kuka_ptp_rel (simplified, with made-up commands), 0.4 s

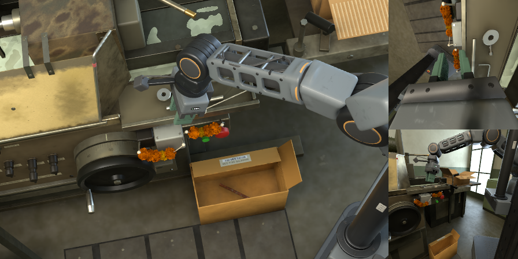R joints -97 50 61 17 62 131, -47 609 937, -29 12 -95, 64 76 -10, 26. Torso joints 458. Camera -461 198 2188, 29 27 -92, 57 -82 -6

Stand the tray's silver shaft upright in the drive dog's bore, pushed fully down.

PTP_REL {A1 -1.12, A2 12.14, A3 -20.70, A4 -14.38, A5 13.92, A6 9.15}
